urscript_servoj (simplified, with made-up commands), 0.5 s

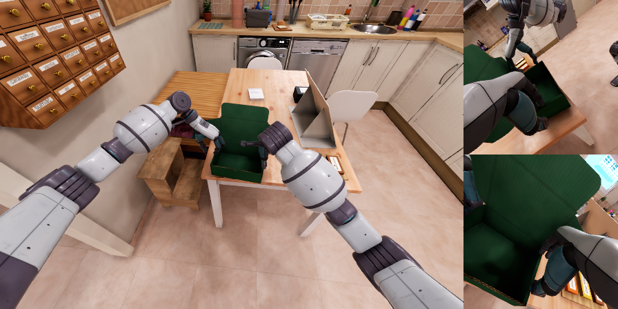R joints 55 25 -39 109 10 -94 46, 720 -109 839, -1 -6 -100, 99 -13 0, 70, tips 22 13 153, 30 103 155, 6 103 155. L joints 75 34 -49 78 90 -82 -68, 752 145 839, 0 -2 -100, 13 99 -2, 29, tips 22 -33 153, 29 -83 155, 6 -82 154. Torso joints 467. Base. Head 4 48. Camera 198 5 1426, 67 5 -74, 7 -100 0
right: servoj([0.9562, 0.4298, -0.6755, 1.9052, 0.1678, -1.6341, 0.8080])
right: rq_move(105)
right: set_thumb([0.022, 0.013, 0.153])
right: set_index([0.030, 0.103, 0.155])
right: set_middle([0.006, 0.103, 0.155])
left: servoj([1.3025, 0.5976, -0.8607, 1.3695, 1.5764, -1.4243, -1.1793])
left: rq_move(193)
left: set_thumb([0.022, -0.033, 0.153])
left: set_index([0.029, -0.083, 0.155])
left: set_middle([0.006, -0.082, 0.154])
set_torso([0.467])
set_base([0.000, 0.000, 0.0000])
set_head([0.0712, 0.8366])

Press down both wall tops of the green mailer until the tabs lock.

right: servoj([0.9528, 0.4285, -0.6818, 1.8953, 0.1559, -1.6227, 0.8121])
right: rq_move(98)
right: set_thumb([0.023, 0.010, 0.154])
right: set_index([0.030, 0.103, 0.154])
left: servoj([1.2909, 0.5885, -0.8685, 1.3415, 1.5622, -1.4147, -1.2035])
left: rq_move(191)
left: set_index([0.030, -0.083, 0.154])
left: set_middle([0.006, -0.084, 0.154])
set_torso([0.465])
set_base([0.000, 0.000, -0.0001])
set_head([0.0729, 0.8364])
